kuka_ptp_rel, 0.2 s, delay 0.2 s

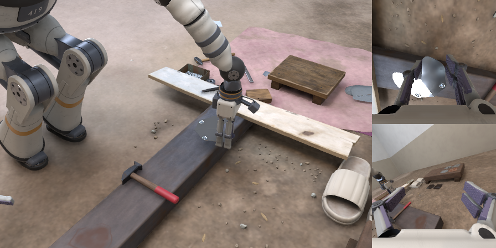R joints 115 67 23 76 78 -85 26, 457 -403 295, 84 54 -7, 48 -80 -35, 120. L joints 128 -13 -33 60 -119 35 -24, 556 252 137, 1 0 -100, 23 -97 0, 54. Torso joints 30. Camera 988 -573 908, -45 64 -62, 81 58 0

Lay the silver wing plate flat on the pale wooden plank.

L: PTP_REL {A1 0.53, A2 6.45, A3 2.07, A4 0.36, A5 -2.21, A6 -0.88, A7 -17.13}
L: GRIP(42.4)
